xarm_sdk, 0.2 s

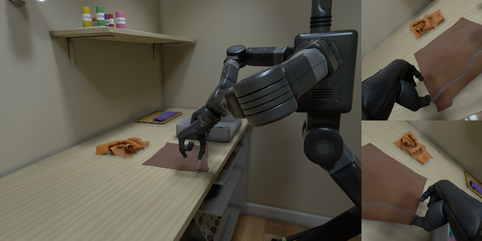R 429 12 863, 0 7 -100, 100 1 0, 22, tips 15 21 124, 15 72 125, 6 44 74, -10 40 66, -21 39 60. L 380 248 857, 0 -8 -100, -100 -3 1, 23, tips 15 -20 124, 15 -74 125, 7 -43 74, -10 -41 66, -21 -39 59. Base. Camera 77 1053 1191, 38 -89 -24, -92 -39 -2
right.set_servo_cartesian([429.2, 12.4, 862.8, -179.9, -3.9, 90.8])
right.set_gripper_position(191)
right.move_thumb(15.2, 21.5, 124.3)
right.move_index(15.4, 72.3, 125.1)
right.move_middle(6.3, 43.8, 74.4)
right.move_ring(-9.8, 40.2, 66.2)
right.move_little(-21.4, 38.8, 59.7)
left.set_servo_cartesian([379.9, 248.3, 857.3, 179.7, -4.4, -88.2])
left.set_gripper_position(206)
left.move_thumb(15.1, -20.2, 124.4)
left.move_index(15.3, -73.6, 125.0)
left.move_middle(6.6, -43.4, 74.3)
left.move_ring(-9.5, -40.7, 65.7)
left.move_little(-21.3, -39.2, 59.5)
base.move(0.0, 0.0, 0.0)

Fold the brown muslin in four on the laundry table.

right.set_servo_cartesian([445.9, 9.9, 857.8, -179.9, -3.8, 91.8])
right.set_gripper_position(193)
right.move_thumb(15.3, 21.3, 124.3)
right.move_index(15.3, 72.4, 125.1)
right.move_middle(6.3, 44.0, 73.9)
right.move_ring(-9.8, 40.2, 65.6)
right.move_little(-20.7, 38.7, 59.4)
left.set_servo_cartesian([409.7, 248.8, 859.1, 179.7, -3.9, -87.7])
left.set_gripper_position(204)
left.move_thumb(15.2, -20.4, 124.4)
left.move_index(15.3, -74.3, 124.7)
left.move_middle(6.6, -43.4, 74.5)
left.move_ring(-9.5, -40.7, 65.9)
left.move_little(-21.0, -39.4, 60.0)
